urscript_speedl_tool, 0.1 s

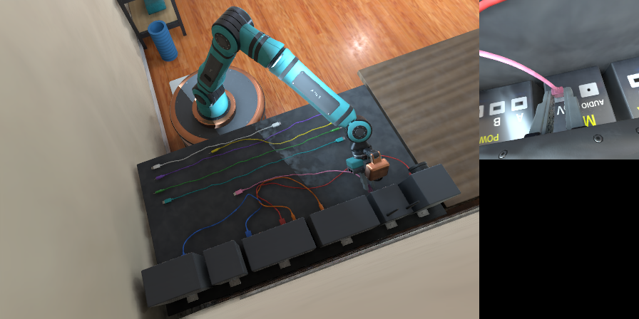R 365 1082 327, 24 65 -72, 95 1 32, 15. Camera 1133, -10 92 38, 99 11 0

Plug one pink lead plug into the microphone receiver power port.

speedl(in_tool([-0.014, 0.000, 0.015, 0.00, 0.00, 0.00]), a=5)
rq_move(255)
